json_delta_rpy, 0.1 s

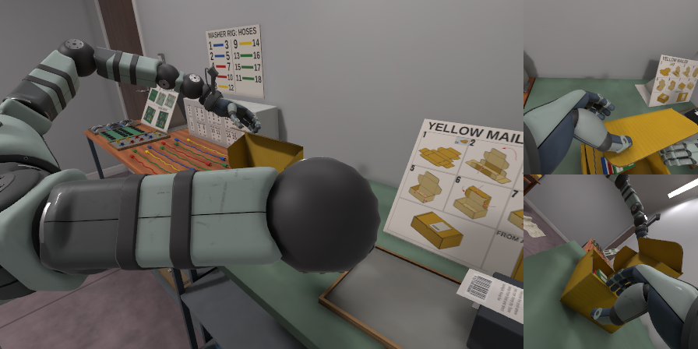R 498 -150 928, 6 53 -85, 14 84 53, 44, tips 13 11 105, 17 68 105, 3 67 105, -11 68 102. L 591 78 1103, -12 -86 -50, -95 -5 31, 51, tips 12 -7 105, 17 -71 105, 3 -70 105, -10 -71 102. Base. Camera 109 -563 1317, 57 71 -41, 76 -65 -6

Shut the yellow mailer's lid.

{"right": {"position": {"x": -0.4, "y": 0.0, "z": -2.6}, "grip": 0.56}}
